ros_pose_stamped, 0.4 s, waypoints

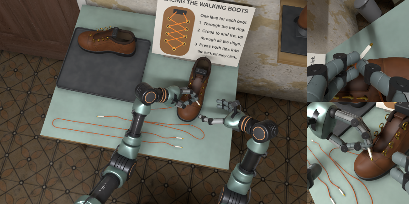R 631 -67 955, 28 78 -56, 82 -50 -30, 93, tips 0 -58 146, 12 53 147, -12 52 147. L 680 17 892, 40 -74 -54, -76 5 -65, 0, tips 0 6 147, 12 -5 148, -12 -5 148. Base. Camera 146 15 2144, 34 11 -93, 34 -94 1
right_pose: {position: {x: 0.6310, y: -0.0671, z: 0.9551}, orientation: {x: -0.800, y: -0.370, z: -0.329, w: 0.338}}
right_gripper: {position: 0.0930}
right_thumb: {thumb_x: 0.0000, thumb_y: -0.0578, thumb_z: 0.1456}
right_index: {index_x: 0.0115, index_y: 0.0526, index_z: 0.1466}
right_middle: {middle_x: -0.0115, middle_y: 0.0519, middle_z: 0.1466}
left_pose: {position: {x: 0.6804, y: 0.0167, z: 0.8921}, orientation: {x: 0.494, y: -0.724, z: 0.479, w: 0.048}}
left_gripper: {position: 0.0000}
left_thumb: {thumb_x: 0.0000, thumb_y: 0.0064, thumb_z: 0.1469}
left_index: {index_x: 0.0115, index_y: -0.0054, index_z: 0.1482}
left_middle: {middle_x: -0.0115, middle_y: -0.0052, middle_z: 0.1479}
base: {forward: 0.0000, left: 0.0000, turn_left: 0.000}

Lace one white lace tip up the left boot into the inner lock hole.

right_pose: {position: {x: 0.6310, y: -0.0672, z: 0.9551}, orientation: {x: -0.800, y: -0.370, z: -0.329, w: 0.338}}
right_gripper: {position: 0.0630}
right_thumb: {thumb_x: 0.0000, thumb_y: -0.0450, thumb_z: 0.1455}
right_index: {index_x: 0.0115, index_y: 0.0331, index_z: 0.1466}
right_middle: {middle_x: -0.0115, middle_y: 0.0323, middle_z: 0.1466}
left_gripper: {position: 0.0003}
left_thumb: {thumb_x: 0.0000, thumb_y: -0.0004, thumb_z: 0.1439}
left_index: {index_x: 0.0115, index_y: 0.0021, index_z: 0.1451}
left_middle: {middle_x: -0.0115, middle_y: 0.0005, middle_z: 0.1454}
base: {forward: 0.0010, left: -0.0010, turn_left: 0.005}
